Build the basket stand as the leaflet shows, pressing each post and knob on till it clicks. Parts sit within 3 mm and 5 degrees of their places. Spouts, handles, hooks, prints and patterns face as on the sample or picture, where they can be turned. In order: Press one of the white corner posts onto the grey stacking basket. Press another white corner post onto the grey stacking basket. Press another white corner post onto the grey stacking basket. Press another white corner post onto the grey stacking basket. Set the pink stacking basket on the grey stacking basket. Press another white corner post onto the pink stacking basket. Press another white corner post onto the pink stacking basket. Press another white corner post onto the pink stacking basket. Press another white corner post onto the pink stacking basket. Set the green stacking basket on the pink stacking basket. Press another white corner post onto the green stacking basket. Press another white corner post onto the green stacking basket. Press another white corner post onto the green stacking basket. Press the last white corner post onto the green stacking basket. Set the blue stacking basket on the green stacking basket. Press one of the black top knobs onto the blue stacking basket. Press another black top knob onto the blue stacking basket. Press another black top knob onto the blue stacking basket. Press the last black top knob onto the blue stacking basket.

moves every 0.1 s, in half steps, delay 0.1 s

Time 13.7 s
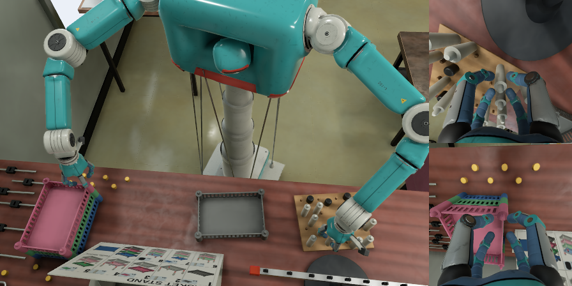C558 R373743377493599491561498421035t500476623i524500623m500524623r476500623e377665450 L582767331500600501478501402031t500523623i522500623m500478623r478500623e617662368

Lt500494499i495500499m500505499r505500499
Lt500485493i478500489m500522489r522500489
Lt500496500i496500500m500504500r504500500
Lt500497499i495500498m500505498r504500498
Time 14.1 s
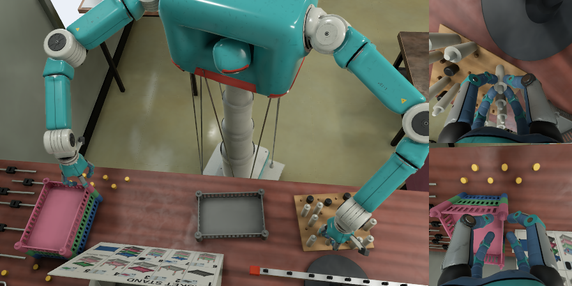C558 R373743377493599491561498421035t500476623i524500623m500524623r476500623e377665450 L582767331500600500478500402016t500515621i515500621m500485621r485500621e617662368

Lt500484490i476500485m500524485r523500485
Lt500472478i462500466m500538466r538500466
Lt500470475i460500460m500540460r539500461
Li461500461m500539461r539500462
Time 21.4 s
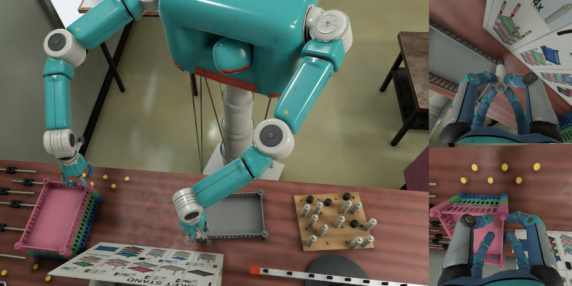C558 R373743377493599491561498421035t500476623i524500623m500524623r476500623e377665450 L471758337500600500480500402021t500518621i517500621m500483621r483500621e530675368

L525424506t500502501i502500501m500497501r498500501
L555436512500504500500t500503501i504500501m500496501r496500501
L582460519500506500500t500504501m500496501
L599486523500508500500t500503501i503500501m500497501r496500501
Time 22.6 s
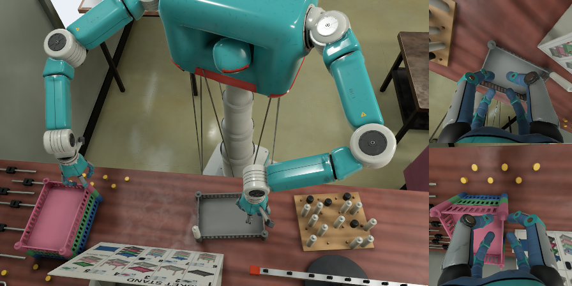C558 R373743377493599491561498421035t500476623i524500623m500524623r476500623e377665450 L517746346500600499468499405030t500522623i522500623m500478623r478500623e585663354

L601512523502508500500
L601512523500508500500
L601512523500508500500e573472531
L601514523500508500500
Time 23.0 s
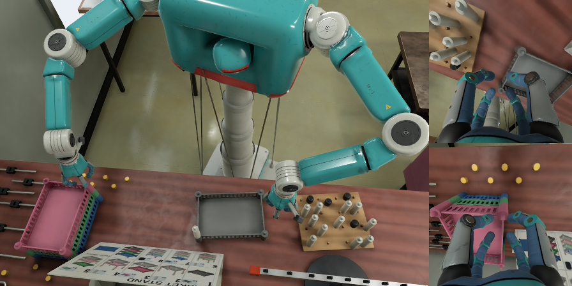C558 R373743377493599491561498421035t500476623i524500623m500524623r476500623e377665450 L542750352500600500462500408030t500522623i523500623m500478623r478500623e604660360

L596518522500506500500
L580524518500504498500
L557528511
L531522507500502500500
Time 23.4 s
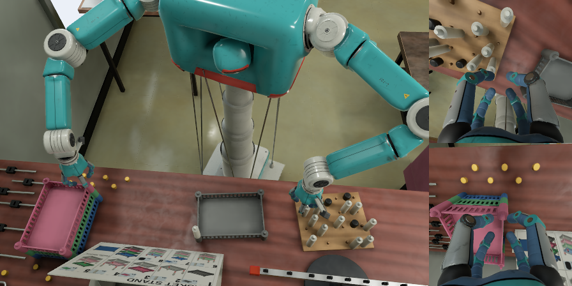C558 R373743377493599491561498421035t500476623i524500623m500524623r476500623e377665450 L562754356500600500457500410030t500522623i523500623m500478623r478500623e617655367

L510512502
hold
hold
hold
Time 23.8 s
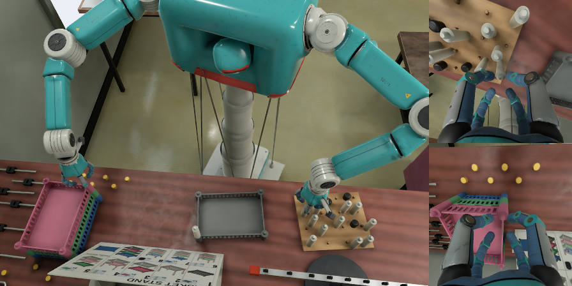C558 R373743377493599491561498421035t500476623i524500623m500524623r476500623e377665450 L565758357500600500456500410030t500522623i523500623m500478623r478500623e618656368

L500516500
L500536500
L500544502
L500540502
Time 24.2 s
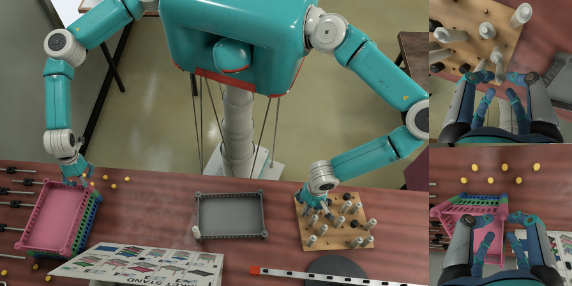C558 R373743377493599491561498421035t500476623i524500623m500524623r476500623e377665450 L565762357500600500456500410030t500522623i523500623m500478623r478500623e617659368

L500524502
hold
hold
hold
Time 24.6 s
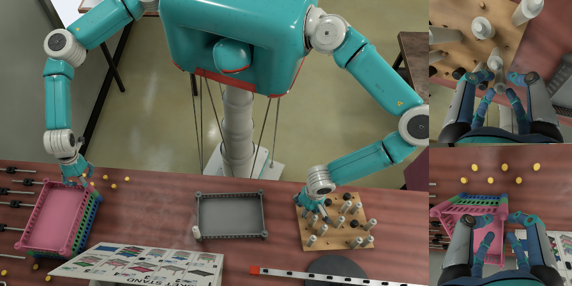C558 R373743377493599491561498421035t500476623i524500623m500524623r476500623e377665450 L565768357500600500456500410030t500522623i523500623m500478623r478500623e616663368

Lt500492500i492500500m500508500r507500500
Lt500493499i493500499m500506499r506500499
Lt500485493i478500489m500521489r521500490
Lt500496500i495500500m500504500r504500500
Lt500496499i494500498m500506498r504500499
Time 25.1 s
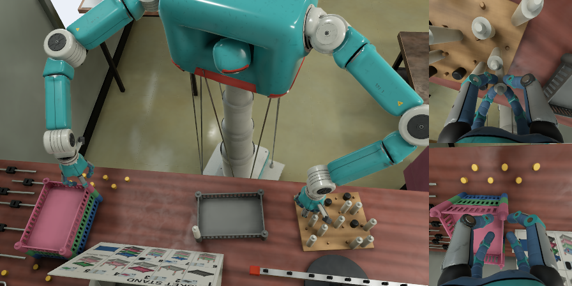C558 R373743377493599491561498421035t500476623i524500623m500524623r476500623e377665450 L565767357500600500456500410016t500515622i515500621m500485621r485500621e616663368

Lt500483489i475500484m500525484r523500485
Lt500471477i462500464m500539464r538500466
Lt500469473i460500458m500541458r540500460
Lt500470475i461500460m500540459r539500462
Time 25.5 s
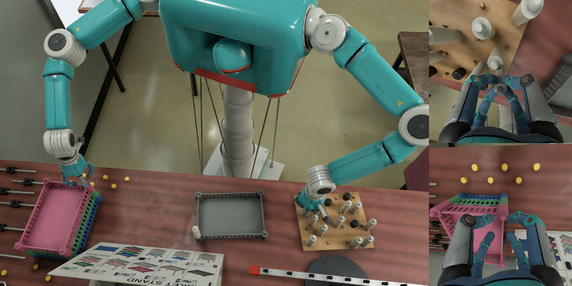C558 R373743377493599491561498421035t500476623i524500623m500524623r476500623e377665450 L565767357500600500456500410014t500513621i514500621m500485621r486500621e616663368

Lt500471475i461500461m500540460
hold
Lt500471476
hold
L500488500
L500472500
L485458505
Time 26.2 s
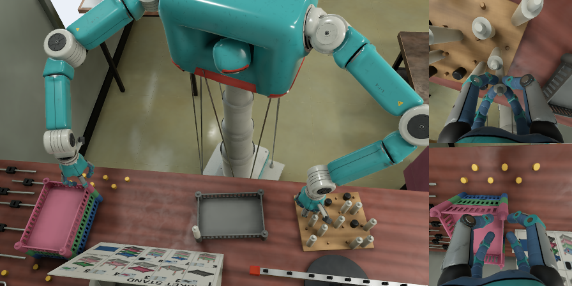C558 R373743377493599491561498421035t500476623i524500623m500524623r476500623e377665450 L565767357500600500456500410014t500513621i514500621m500485621r486500621e616663368

L456450513e485480484
L427454516
L407468520
L397478522
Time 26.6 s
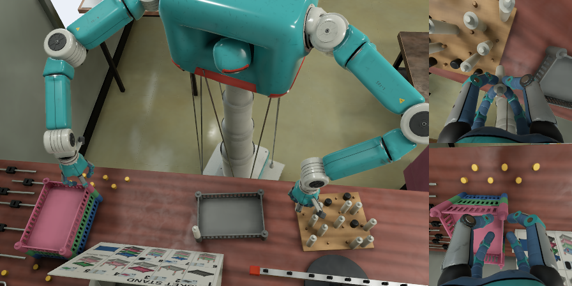C558 R373743377493599491561498421035t500476623i524500623m500524623r476500623e377665450 L557758358500600500457500410014t500513621i514500621m500485621r486500621e613659365

L394482523
L394484523
L394486523e410528473
L393484521500502500500
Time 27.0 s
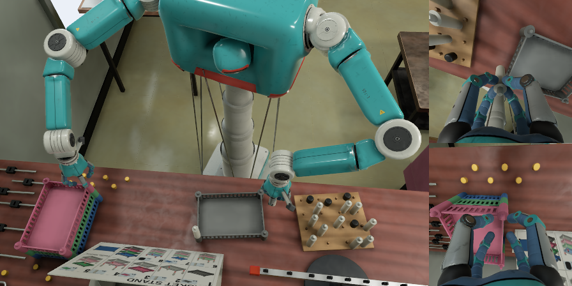C558 R373743377493599491561498421035t500476623i524500623m500524623r476500623e377665450 L534754363500600500456500410014t500513621i514500621m500485621r486500621e598667359

L395484521
L394484523
L394484523
L394484523
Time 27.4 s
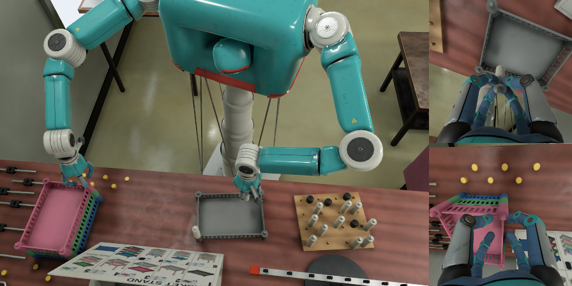C558 R373743377493599491561498421035t500476623i524500623m500524623r476500623e377665450 L511752367500600500456500410014t500513621i514500621m500485621r486500621e577672355

L394486523
L394486523
L396486523
L407494520500502502500
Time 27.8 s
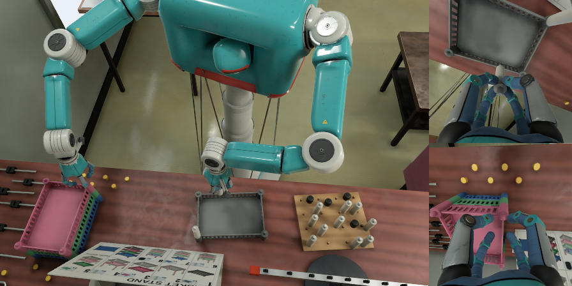C558 R373743377493599491561498421035t500476623i524500623m500524623r476500623e377665450 L488749372500600500456500410014t500513621i514500621m500485621r486500621e555675357

L424506518
L450514511
L478512505
L498506502
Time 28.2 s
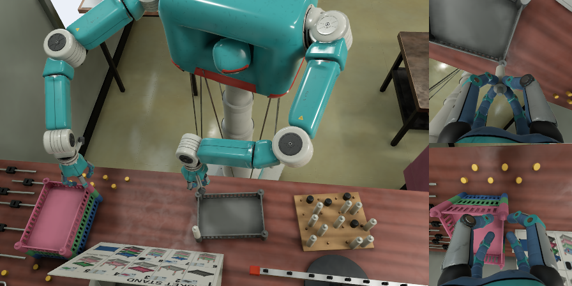C558 R373743377493599491561498421035t500476623i524500623m500524623r476500623e377665450 L471750375500600500455500411014t500513621i514500621m500485621r486500621e540677363

hold
hold
hold
L500510500
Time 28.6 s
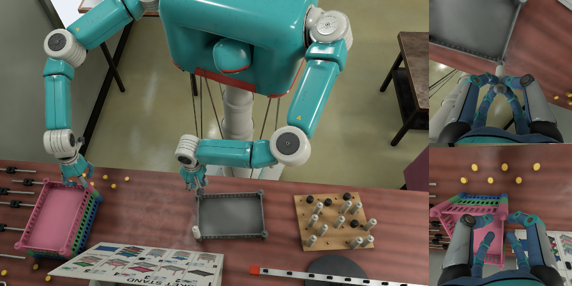C558 R373743377493599491561498421035t500476623i524500623m500524623r476500623e377665450 L471751375500600500455500411014t500513621i514500621m500485621r486500621e539677363

L498524498
L500526500
L500520502
L500516502
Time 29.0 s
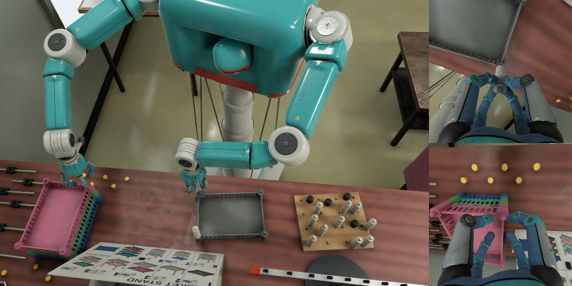C558 R373743377493599491561498421035t500476623i524500623m500524623r476500623e377665450 L470756375500600500455500411014t500513621i514500621m500485621r486500621e539679365

L502514502
L502516500
L500518500
L500518502i461499461m500540459r538499462
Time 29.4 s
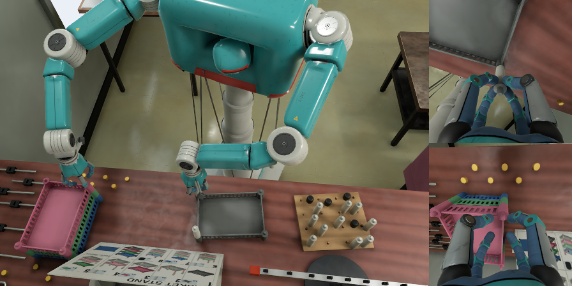C558 R373743377493599491561498421035t500476623i524500623m500524623r476500623e377665450 L470760375499600500455500411014t500513621i514500621m500485621r486500621e538681366

L503524503500500498500i461499462r538499462
L504524501t500471476m500540461r538500463
hold
hold
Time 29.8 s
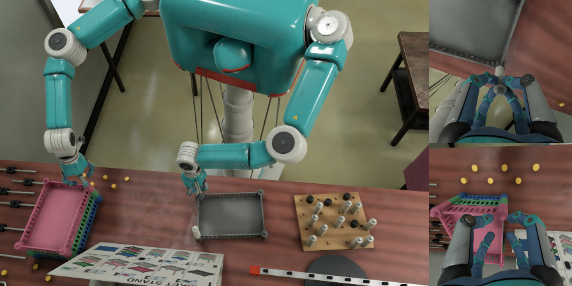C558 R373742377493599491561498421035t500476623i524500623m500524623r476500623e377665450 L470760375500600500455500411013t500512621i514500621m500485621r486500620e537681367

hold
L502506500
L502492500
L500490500
hold
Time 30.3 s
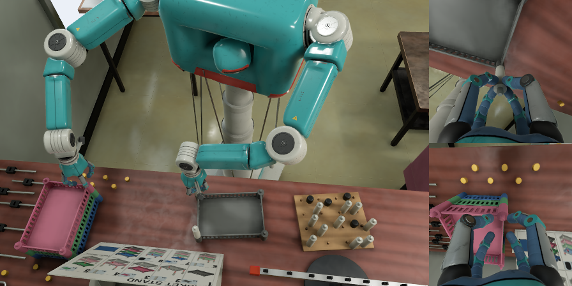C558 R373743377493599491561498421035t500476623i524500623m500524623r476500623e377665450 L470760375500600500455500411014t500513621i514500621m500485621r486500620e538681366

L501492504
hold
hold
L500500500t500478484i469500475m500532475r531500476
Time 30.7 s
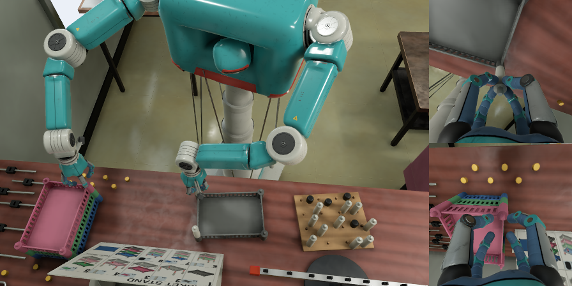C558 R373743377493599491561498421035t500476623i524500623m500524623r476500623e377665450 L470759375500600500455500411014t500513621i514500621m500486621r486500620e538681366

L502504500t500493496i489500495m500511495r511500495
Lt500501500i501500500m500499500r499500500
Lt500502500i502500500m500498500r498500500
Lt500502500i502500500m500498500r498500500
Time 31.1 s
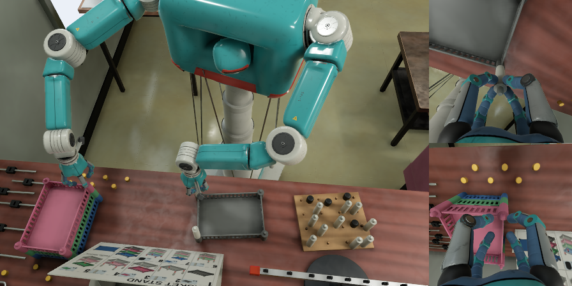C558 R373743377493599491561498421035t500476623i524500623m500524623r476500623e377665450 L470760375500600500455500411017t500515621i515500622m500484622r485500621e538681366

Lt500502500i502500500m500498500
Lr499500500
L500498502
L500494502
L500476502t500501500i501500500
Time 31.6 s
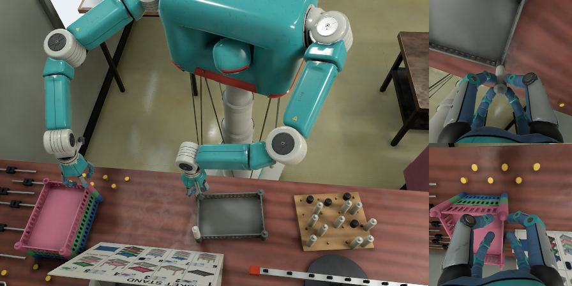C558 R373743377493599491561498421035t500476623i524500623m500524623r476500623e377665450 L470760375500600500455500411022t500517622i518500622m500481622r482500621e537681366

L502454500t500503501i503500501m500498501r498500501
L513430495500496500500t500504501i504500501m500497501r496500501
L529418488500492500500m500497501r496500501e533452462
L559436475500490500500t500502501r497500501
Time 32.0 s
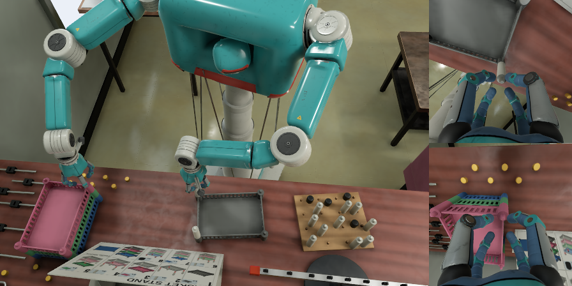C558 R373743377493599491561498421035t500476623i524500623m500524623r476500623e377665450 L472749374500600500457500410027t500521622i521500622m500480623r480500622e539677363

L584464464500486500500
L600490457500484500500
L603506454500484500500t500501500m500499500
L603512454500484498500
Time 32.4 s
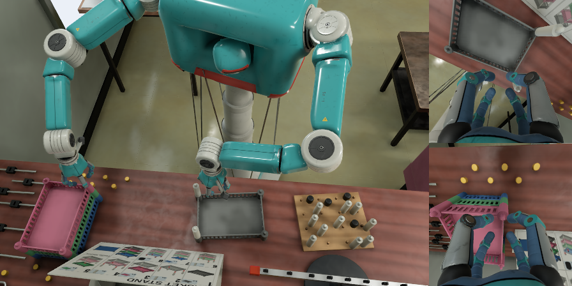C558 R373743377493599491561498421035t500476623i524500623m500524623r476500623e377665450 L490743366500600500466500406030t500522623i522500623m500478623r478500623e556671355

L600512455500484498500
L600512455500484500500
L603512454500484500500
L603512454500482500500
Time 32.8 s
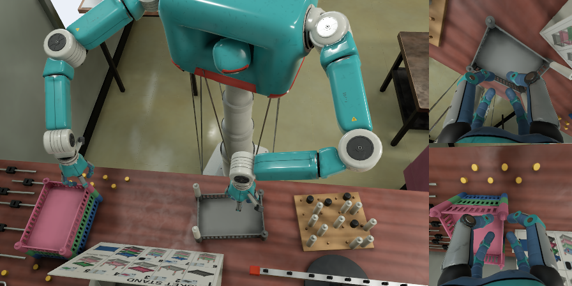C558 R373743377493599491561498421035t500476623i524500623m500524623r476500623e377665450 L512746355500600500478500402031t500523623i522500623m500478623r478500623e577669354

L600512455500482500500
L600512455500484500500e576476517
L601512453500484500500
L603512454498484500500
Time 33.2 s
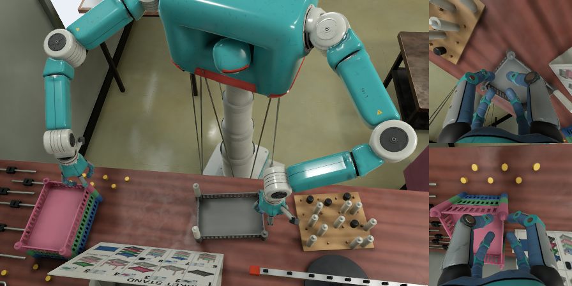C558 R373743377493599491561498421035t500476623i524500623m500524623r476500623e377665450 L534749345500600500491500400031t500523623i522500623m500478623r478500623e596665357

L602512456500484500500
L603512454500484500500
L599516455500484500500
L582524463500488500500
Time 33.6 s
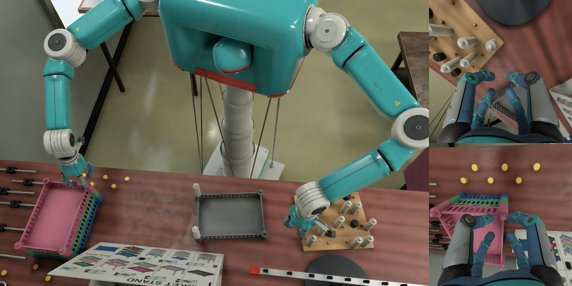C558 R373743377493599491561498421035t500476623i524500623m500524623r476500623e377665450 L556752335500600500503500400031t500523623i522500623m500478623r478500623e609661363

L559528475500492500500
L532522487
L511512496
hold
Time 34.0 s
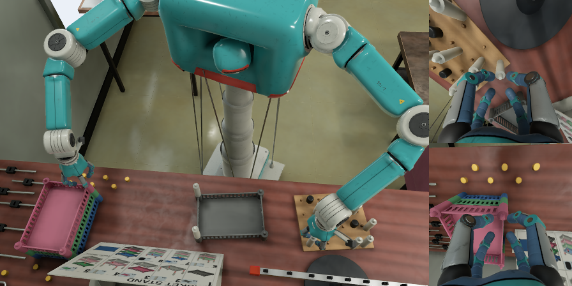C558 R373743377493599491561498421035t500476623i524500623m500524623r476500623e377665450 L566758330500600500508500400031t500523623i522500623m500478623r478500623e613662366

hold
hold
L500516502
L500534502
L500542502
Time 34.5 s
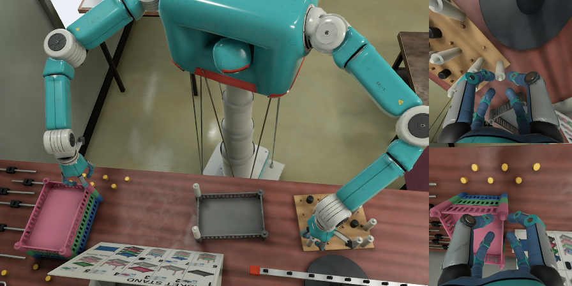C558 R373743377493599491561498421035t500476623i524500623m500524623r476500623e377665450 L566758330500600500508500400031t500523623i522500623m500478623r478500623e613663366

L500538500
L502522502498500500500
L502506502
hold
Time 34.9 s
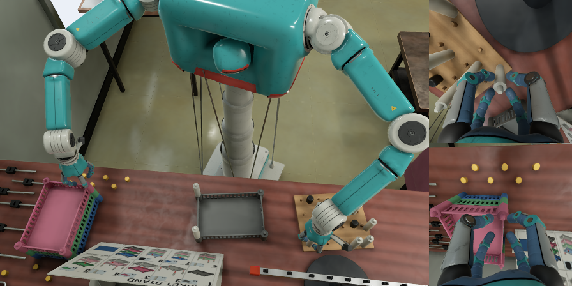C558 R373743377493599491561498421035t500476623i524500623m500524623r476500623e377665450 L566768330500600500507500400031t500523623i522500623m500478623r478500623e610669366

hold
Lt500496500i497500500m500504500r503500500
Lt500489500i490500500m500511500r510500500
Lt500491496i488500495m500513495r513500495
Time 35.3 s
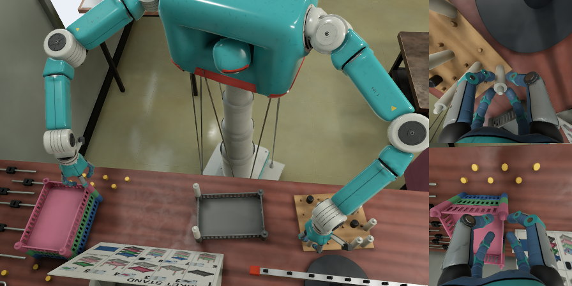C558 R373743377493599491561498421035t500476623i524500623m500524623r476500623e377665450 L566768330500600500507500400027t500520623i520500623m500479623r479500623e610669366

Lt500498500i499500500m500502500r502500500
Lt500494498i493500497m500508497r507500497
Lt500480489i474500484m500527483r526500483
Lt500470477i461500465m500540464r539500465
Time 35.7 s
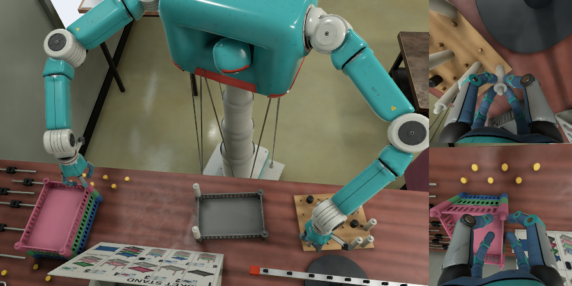C558 R373743377493599491561498421035t500476623i524500623m500524623r476500623e377665450 L566768330500600500507500400016t500515623i515500622m500485623r485500622e610669366

Lt500468473i459500459m500542457r541500458
Lr540500459
Li460500460r540500460
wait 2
L500480502
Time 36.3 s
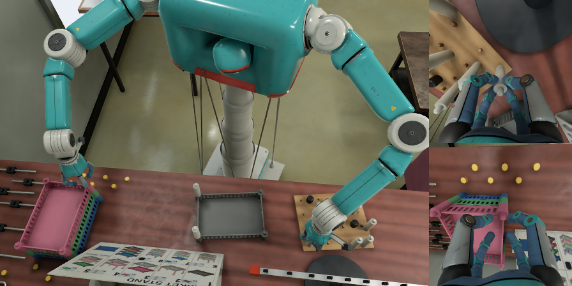C558 R373743377493599491561498421035t500476623i524500623m500524623r476500623e377665450 L566768330500600500507500400014t500513622i514500621m500486622r486500621e610669366

L495462503e504472493
L470446505500496500500e498468489
L442438511500492500500
L416444518500488500500
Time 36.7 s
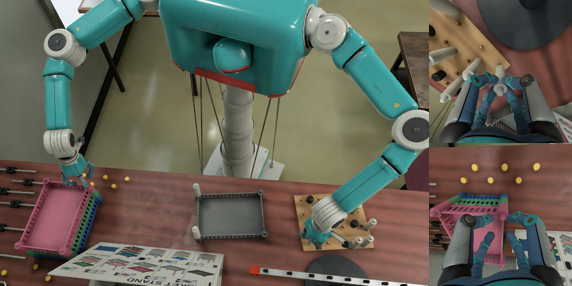C558 R373743377493599491561498421035t500476623i524500623m500524623r476500623e377665450 L564761331500600500509500400014t500513622i514500621m500486622r486500621e611664365

L399456520500484500500
L393464521500482500500
L395468521502484500500
L409482520500488500500
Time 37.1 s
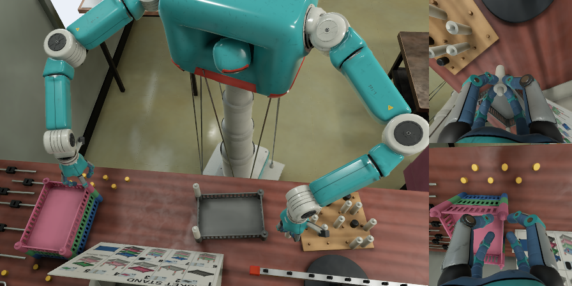C558 R373743377493599491561498421035t500476623i524500623m500524623r476500623e377665450 L543752334500600500520500402014t500513622i514500621m500486622r486500621e602664360

L429498515500492500500
L461508510
L487506503500498500500
hold
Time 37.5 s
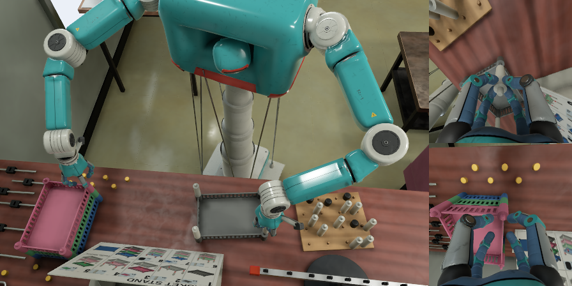C558 R373743377493599491561498421035t500476623i524500623m500524623r476500623e377665450 L528751337500600500526500403014t500513622i514500621m500486622r486500621e591668357

hold
L502498502
hold
L502500502
L502512502
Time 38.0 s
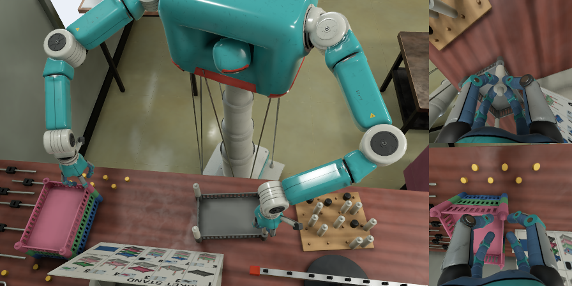C558 R373743377493599491561498421035t500476623i524500623m500524623r476500623e377665450 L528751337500600500526500403014t500513622i514500621m500486622r486500621e591668357

L502524502
L500526502
L500520502
L502516502
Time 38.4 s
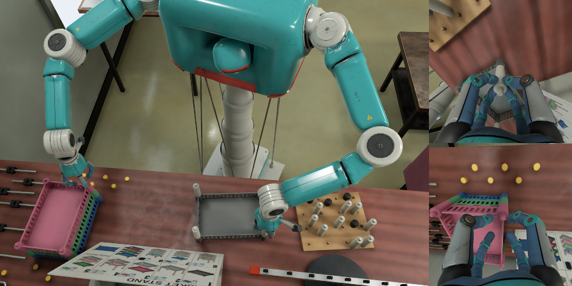C558 R373743377493599491561498421035t500476623i524500623m500524623r476500623e377665450 L528756337500600500526500403014t500513622i514500621m500486622r486500621e590671357

L502516502
L502516502
L502516500
L502520502
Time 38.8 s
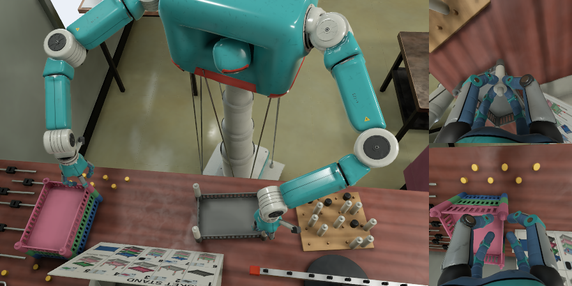C558 R373743377493599491561498421035t500476623i524500623m500524623r476500623e377665450 L528760337500600500526500403013t500513622i514500621m500486622r486500621e589673358

L503526503
L503524505
hold
hold
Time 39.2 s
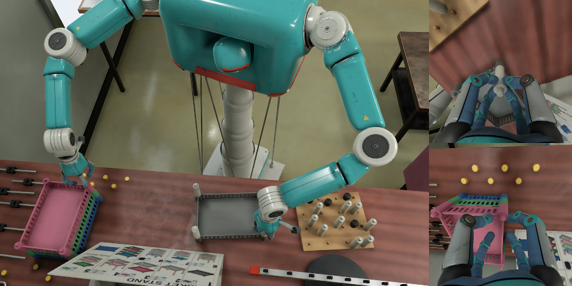C558 R373743378493599491561497421035t500476623i524500623m500524623r476500623e377665450 L528760337500600499526499403013t500513621i514500621m500486621r487500621e588674358

L503506503
L502492502
L502490502
Le499490496
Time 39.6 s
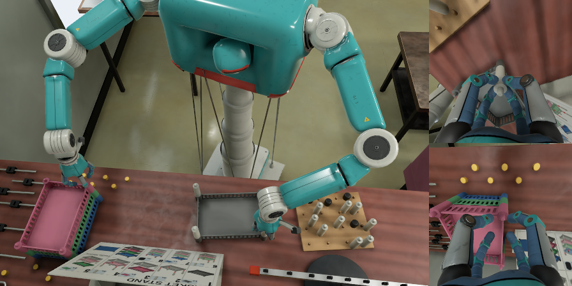C558 R373743377493599491561498421035t500476623i524500623m500524623r476500623e377665450 L528760337500600500526500403013t500513621i514500621m500486622r486500621e589673358

hold
hold
hold
hold
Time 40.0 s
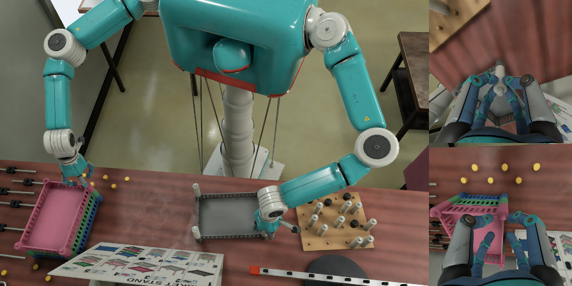C558 R373743377493599491561498421035t500476623i524500623m500524623r476500623e377665450 L528759337500600500526500403013t500513621i514500621m500486622r486500621e589672357

L500498502t500482489i475500484m500526483r525500484
L500502502t500501500i499500500m500501500r501500500
Lt500501500i501500500m500499500r499500500
Lt500502500i502500500m500498500r498500500
